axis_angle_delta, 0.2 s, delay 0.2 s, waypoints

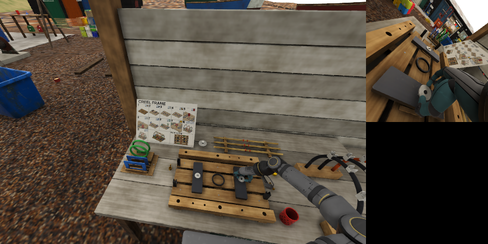R 469 -85 64, 0 1 -100, 32 95 1, 16, tips 14 19 91, 14 58 92, 5 38 53. Base. Camera 24 169 814, 75 10 -65, 13 -99 0

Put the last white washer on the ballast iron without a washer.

position: -0.1 0.3 -0.6; gripper: 0.2; thumb: 0.0 0.4 -0.2; index: 0.1 -0.6 -0.2; middle: 0.0 0.0 0.0
base: 0.0 0.1 0.0
